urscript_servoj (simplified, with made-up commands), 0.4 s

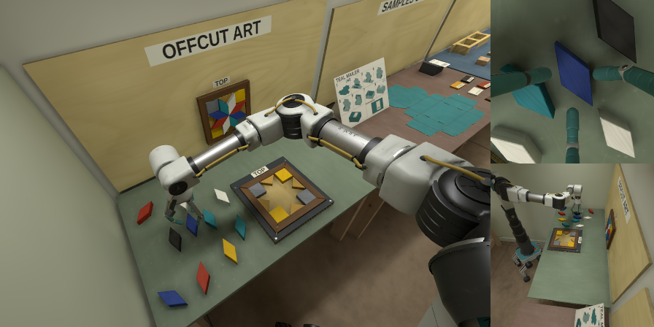R joints 81 50 -94 91 83 -79 64, 617 -323 59, 0 0 -100, 92 -38 0, 52, tips 0 -33 199, 28 16 199, -28 17 199. Torso joints 431. Base. Camera 301 43 788, 18 -66 -73, -98 -21 -5
servoj([1.4122, 0.8775, -1.6354, 1.5925, 1.4551, -1.3812, 1.1209])
rq_move(179)
set_thumb([0.000, -0.033, 0.199])
set_index([0.028, 0.016, 0.199])
set_middle([-0.028, 0.017, 0.199])
set_torso([0.431])
set_base([0.000, 0.000, 0.0000])

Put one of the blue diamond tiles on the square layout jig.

servoj([1.3695, 0.8617, -1.6428, 1.5639, 1.4297, -1.3403, 1.1152])
rq_move(189)
set_thumb([0.000, -0.028, 0.199])
set_index([0.024, 0.014, 0.199])
set_middle([-0.025, 0.015, 0.199])
